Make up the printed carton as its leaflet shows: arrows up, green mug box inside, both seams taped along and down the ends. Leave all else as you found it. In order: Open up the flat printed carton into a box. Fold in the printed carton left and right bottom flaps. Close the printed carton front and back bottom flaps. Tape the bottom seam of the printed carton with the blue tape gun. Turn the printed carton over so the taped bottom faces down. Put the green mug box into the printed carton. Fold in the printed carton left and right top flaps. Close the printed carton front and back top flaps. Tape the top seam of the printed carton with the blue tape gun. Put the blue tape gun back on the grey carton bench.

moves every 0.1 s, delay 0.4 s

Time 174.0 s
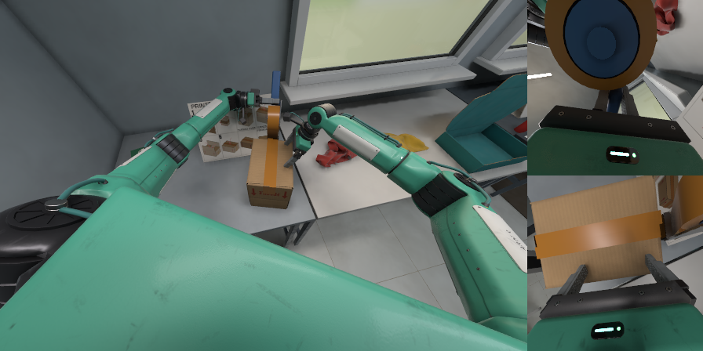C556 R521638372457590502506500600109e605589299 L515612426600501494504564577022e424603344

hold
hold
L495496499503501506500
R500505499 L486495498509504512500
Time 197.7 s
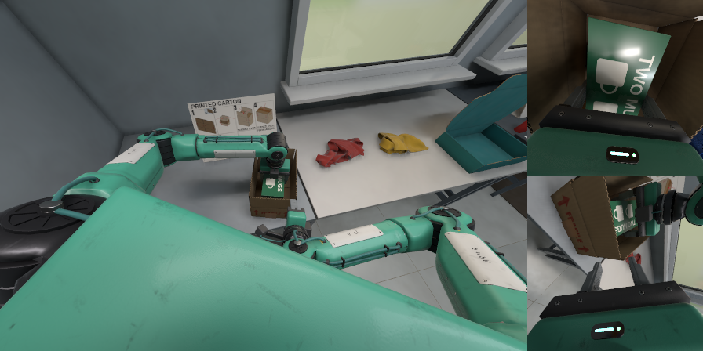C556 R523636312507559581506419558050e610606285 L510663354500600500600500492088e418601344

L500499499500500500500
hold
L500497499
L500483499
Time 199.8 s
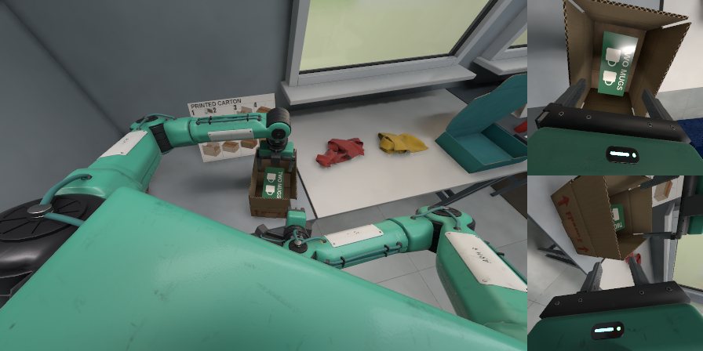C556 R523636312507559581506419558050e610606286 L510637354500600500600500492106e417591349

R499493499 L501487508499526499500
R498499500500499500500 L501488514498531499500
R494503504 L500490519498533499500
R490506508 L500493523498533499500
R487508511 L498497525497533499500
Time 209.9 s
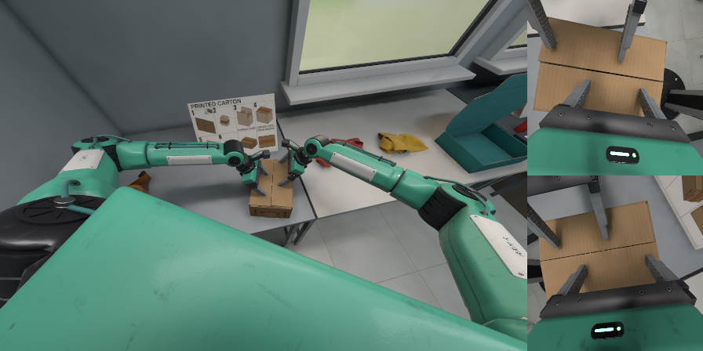C556 R516658362447585505506498600110e610594294 L501659349550587496492500400090e385593330

R496507498495492498500
R499508499497497499500 L499501498
R500507499500499500500e495500502
hold
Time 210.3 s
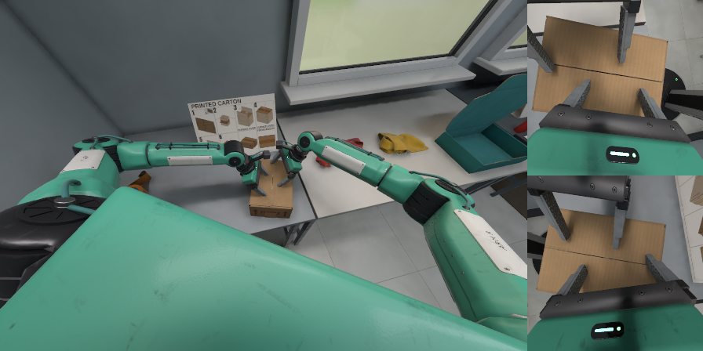C556 R510658361448585489471494595110e601594299 L501659349550587496492500400090e385594330

hold
hold
L490495499500497502480
L478489499499493504500
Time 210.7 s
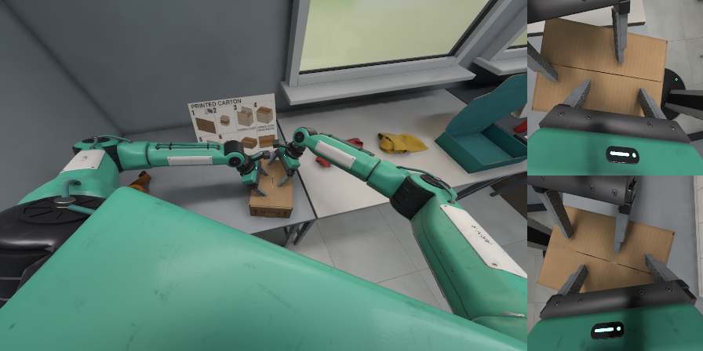C556 R509659361450584480463500593110e595594302 L501659349550587496492500400090e385594330

L462484498495484505500
L447483497491475506500
L439486495491473506500
L439490493491475505500
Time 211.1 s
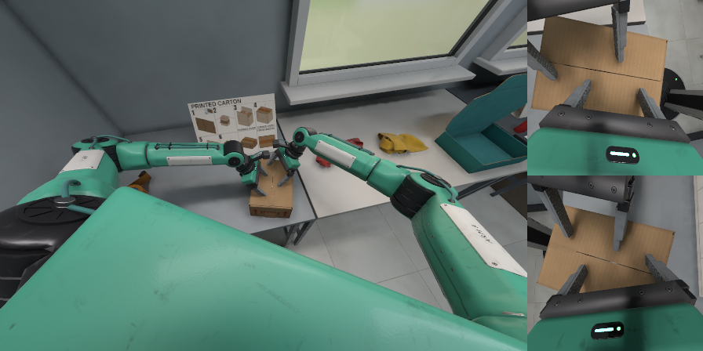C556 R509659361450584480463500593110e595593302 L499658349549587497494500400077e384593330

L439494492492476505500
L438497492493477505500
L439500491493478504500
L438503491493479504500
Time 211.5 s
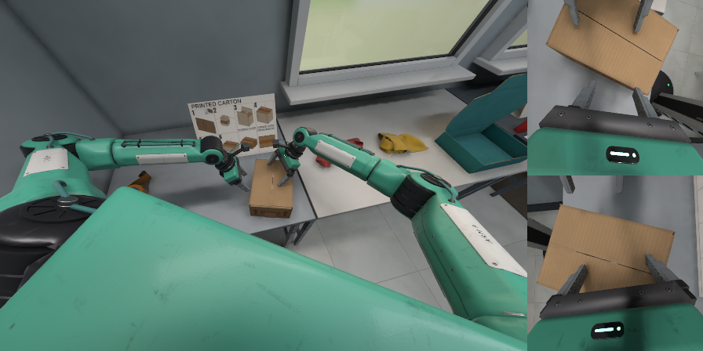C556 R509659361450584480463500593110e596593302 L478652347542591502526491404070e368581320

L439505490493480504500
L438506491494479505500
L438507491494479505500e491467473
L439508490494480504500e494469476
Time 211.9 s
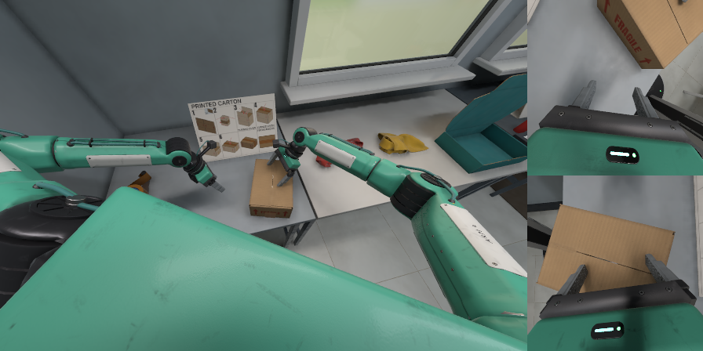C556 R509659361450584480463500593110e596593302 L454650344535594505556484419070e354562304

L439508490495479504500e498472481
L439509490495479505500e498477482
L439508491495479506500e500481487
L438508491495478506500e501484490
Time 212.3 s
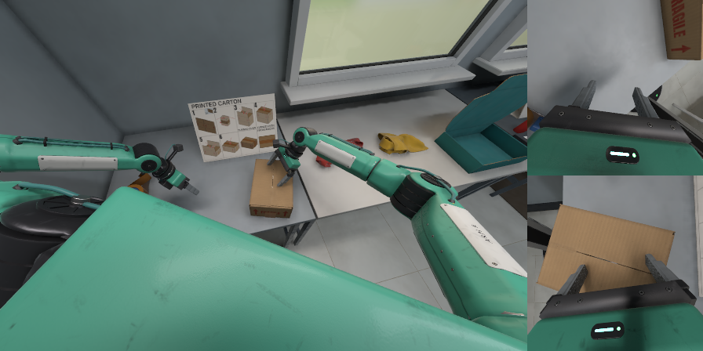C556 R509659361450584480463500593110e596593302 L426653340527596506580481443070e349545291

L438509490495476506500e501489492
L439510491495474507500
L446511492495473508500
L457511494496473508500
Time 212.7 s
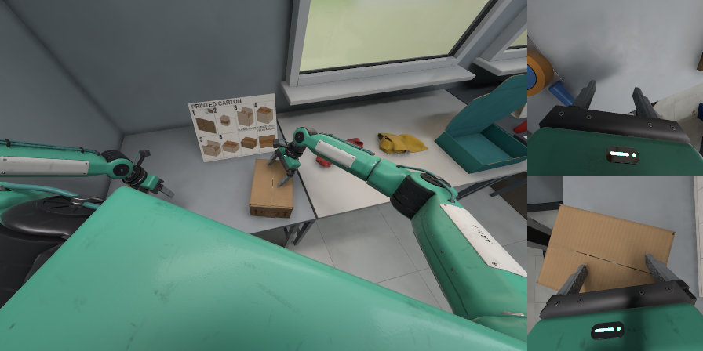C556 R509659361450584480463500593110e596594302 L399657335519598506595483474070e348533283

L474509496497479506500
L489506497499486504500
L498502499500493502500
hold
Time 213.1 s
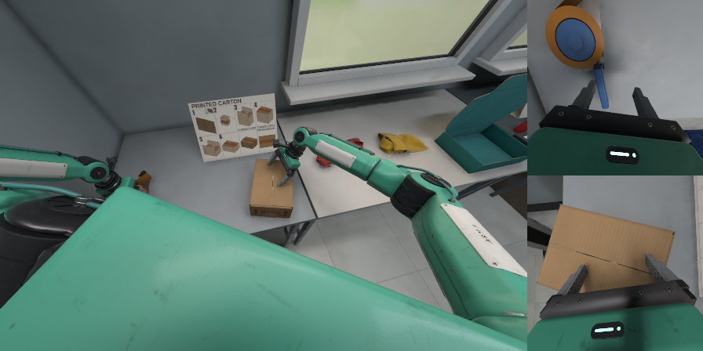C556 R509659361450584480463500593110e596593302 L371661331508600503599492513070e349529281

hold
hold
hold
hold
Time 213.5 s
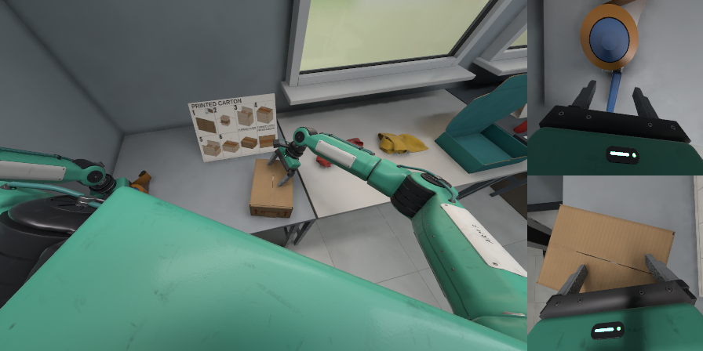C556 R509659361450584480463500593110e596593302 L361665329500600501591500541070e349530282

L500499501
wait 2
L501500499
hold
L501502499
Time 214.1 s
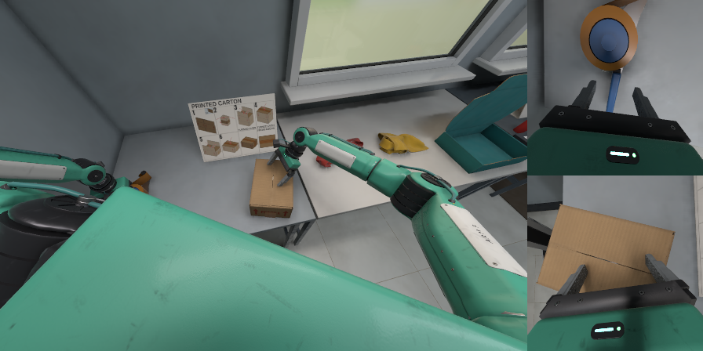C556 R509659361450584480463500593110e596593302 L361665330499600501591500541070e349530283

L501515499
L502530500
L502539500
L501539499499500500500
L501530499
L501519499
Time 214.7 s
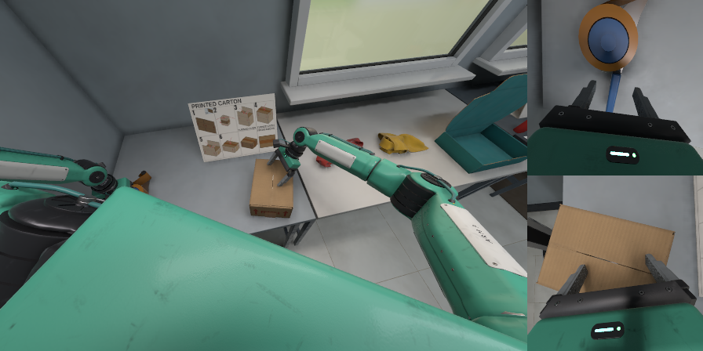C556 R509659361450584480463500593110e596593302 L361668330500600501591500541070e348533284

L500509499
hold
hold
L501499500501500500460
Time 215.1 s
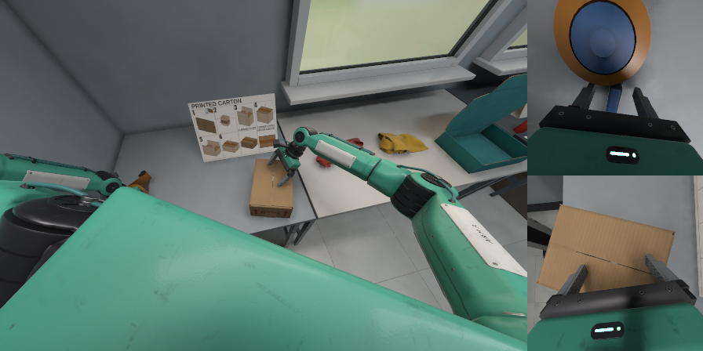C556 R509659361450584480463500593110e596593302 L362684330500600499591500541070e349545292

L501499500500500500460
L501499499500500500460
L501499500500500500467
hold
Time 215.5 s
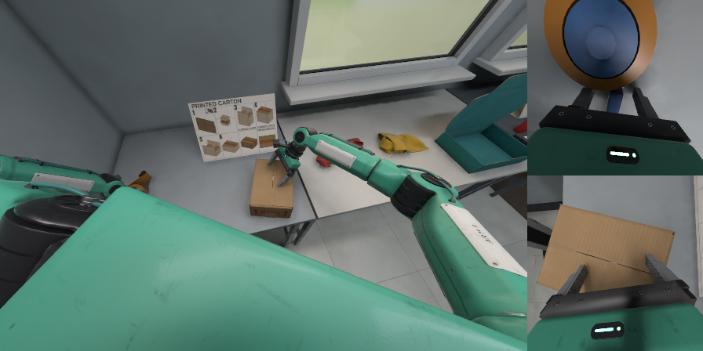C556 R509659361450584480463500593110e596593302 L362686330500600499591501541070e349547293

L500499499
hold
hold
hold
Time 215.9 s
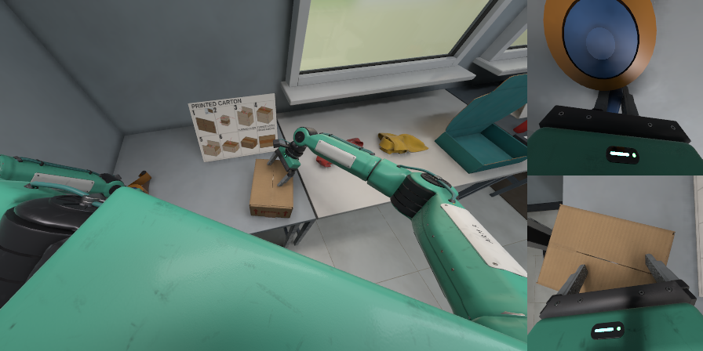C556 R509659361450584480463500593110e596593302 L362686330500600500591500541022e349547293

hold
hold
L500499499
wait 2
L502494499499498497500
L507487499498496494500
L519478498496493491500
L532469497494490488500
L545466494492489487500
L554467492492489488500
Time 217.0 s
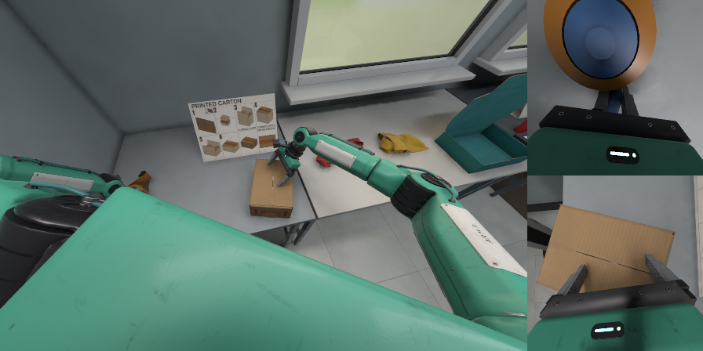C556 R509659361450584480463500593110e596593302 L362686330502600499591499542022e349547292

L559470490492490489500
L560473488492491489500e499498496
L561475486493490490500e499503496
L560477485493491491500e500504500
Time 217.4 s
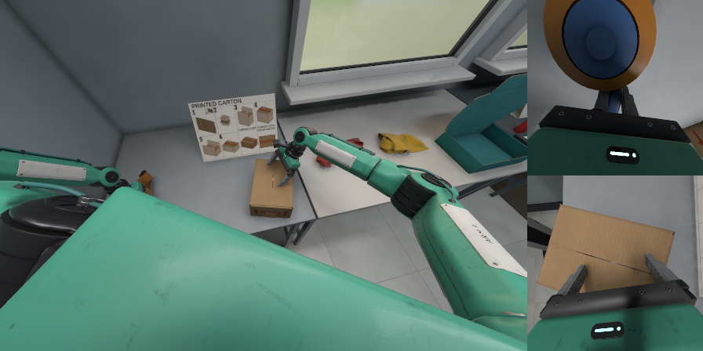C556 R510659361450584480463500593110e596593302 L376674328520598491583488555022e349541289

L560478484493491491500
L560479483492491491500
L561480482492491491500
L561480482493491491500
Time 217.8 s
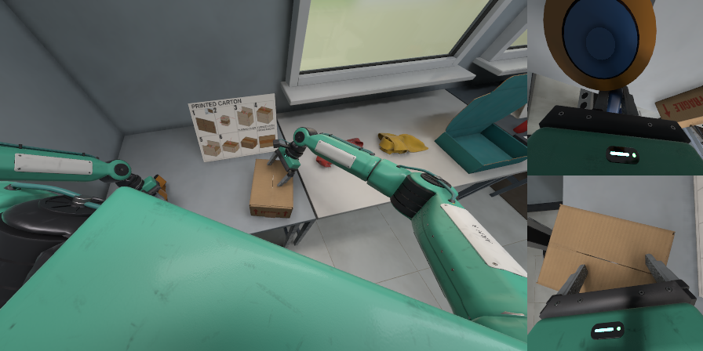C556 R509659361450584480463500593110e596593302 L402663324538591484571483569022e348539286

L560481482493492491500
L561481482492492490500
L561482482491491490500
L561482483491490490500
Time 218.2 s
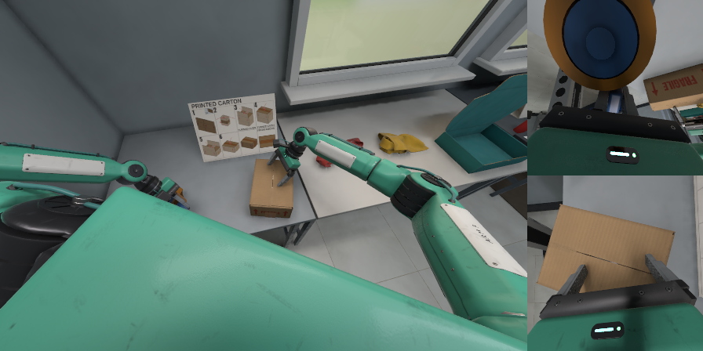C556 R509659361450584480463500593110e596593302 L429654317553582479558482580022e348542289

L562482484491490489500
L562482484490490487500
L562481486489489486500
L561481489489489485500e521543525
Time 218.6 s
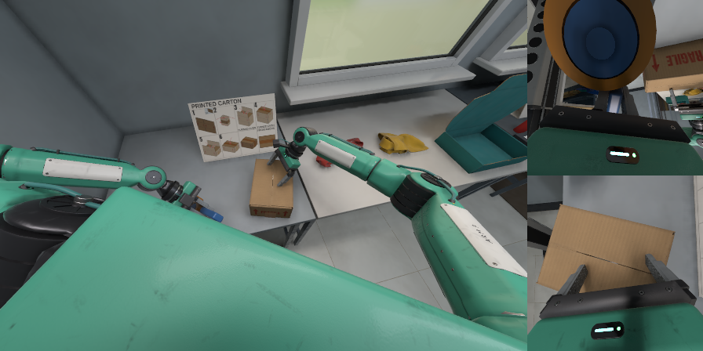C556 R509659361450584480463500593110e596593302 L455647309568570478544485588022e350551295

L555482493490490483500
L547484498491492483500
L536487500493493484500
L524490503497495486500
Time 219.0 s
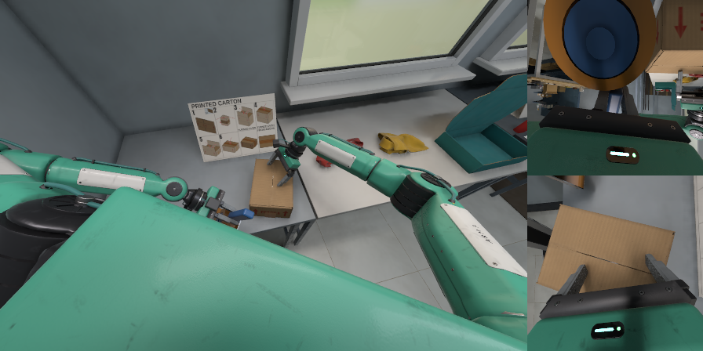C556 R509659361450584480463500593110e596593302 L483639303583552480527492596022e355568304

L515493505500496488500
L513493505501497488500
L511494506501497488500
L508495507501497488500
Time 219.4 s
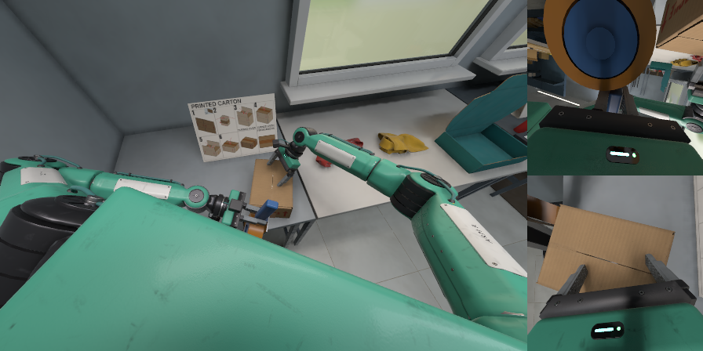C556 R509659361450584480463500593110e595593302 L504632302595527486515500599022e363590306

L504496509501498491500
L502498512e506510495
L502499512e504502507
L502499510e503500507
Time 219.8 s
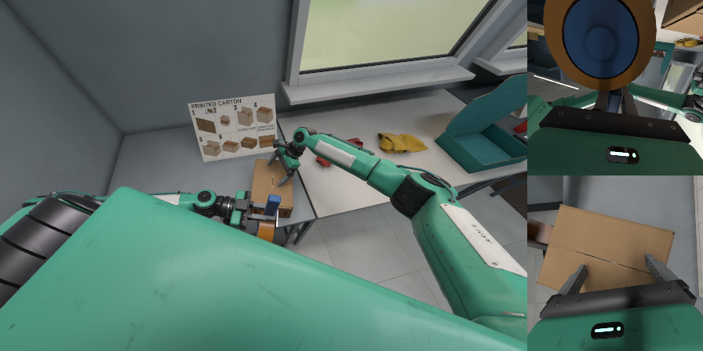C556 R509659361450584480463500593110e596593302 L510630305599508491510497599022e366608290

L501498506e502500504
L500499503502499499500e501501502
Le501501501
hold
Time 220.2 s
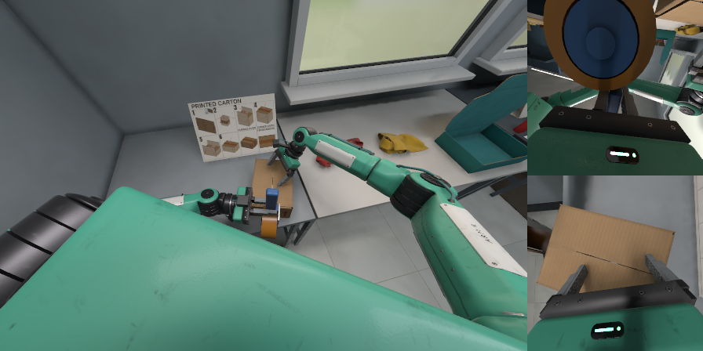C556 R509659361450584480463500593110e595593302 L511629310600501492508495600022e369614285

L501499501
L501497501
L501495502
L501489502
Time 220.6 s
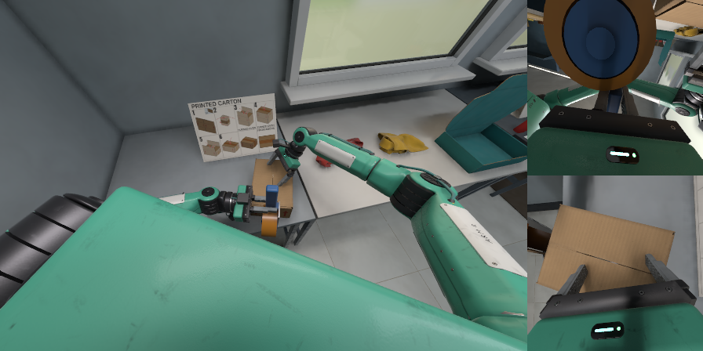C556 R509659361450584480463500593110e595593302 L511629311600500493507498600022e369614286

L501482502504500500500
L501477502504500500500
L501475504503500500500
L501476505501500500500
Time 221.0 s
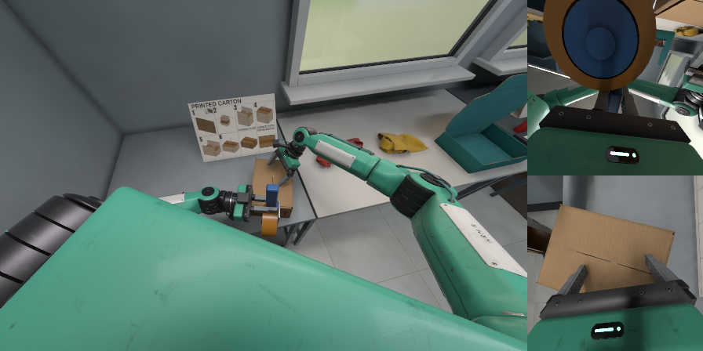C556 R509659361450584480463500593110e595593302 L511628312600500493507498600022e369613287

L501478507500500500500
L501481507501500500500
L501484505
L501492503
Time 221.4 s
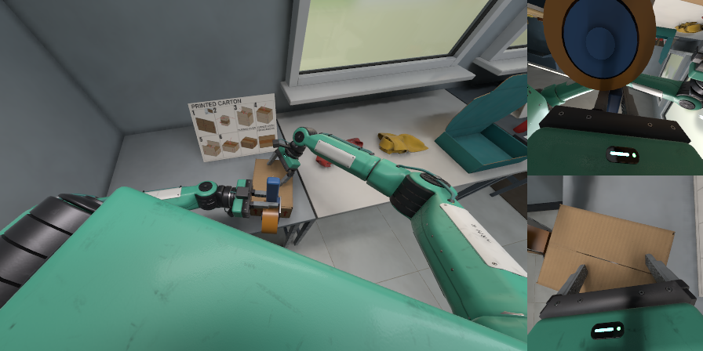C556 R509659361450584480463500593110e595593302 L511620312600500493507499600022e367609292

L500502505
L501506508
L502504510
R500501498 L502501510
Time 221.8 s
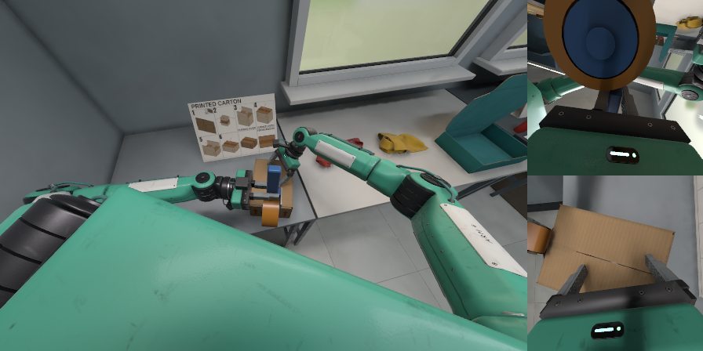C556 R509659361450584480463500593110e595593302 L511612315600500493507500600022e366604298

R500492498 L501501509499500500500
R507486498501506498500 L501501507
R519487498501516496500 L501501504
R530493497501525494500 L501501503
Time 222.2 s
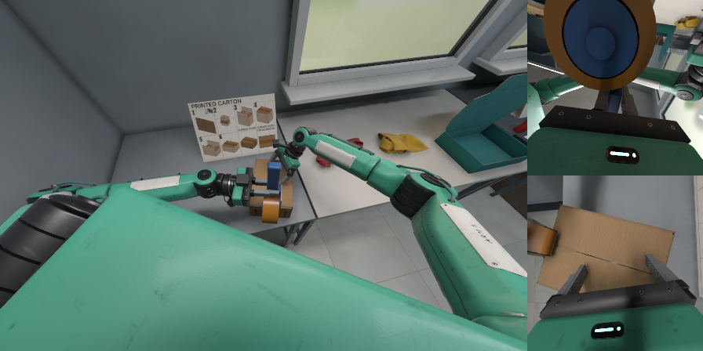C556 R509659361450584480463500593110e595593302 L512613319600500492508500600022e368605298

R536498496501531492500 L502501504
R528501497501524494500e526489489 L501501505
R512504498500510497500 L500501505
R502507499500502499500 L500501506e503505499
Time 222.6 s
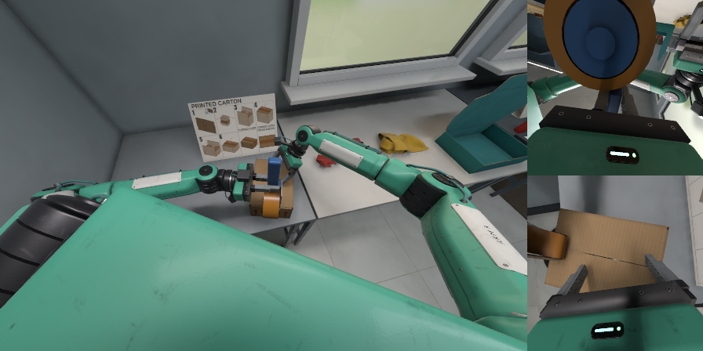C556 R513655360451586487474500597110e602591299 L512613322600500492508500600022e369605299

R499510499 L500501508498500500500e504506499
R501511499 L501501508497500501500e504503502
R501510498 L502501507497499501500e503501504
R501506499 L501501505e502501503
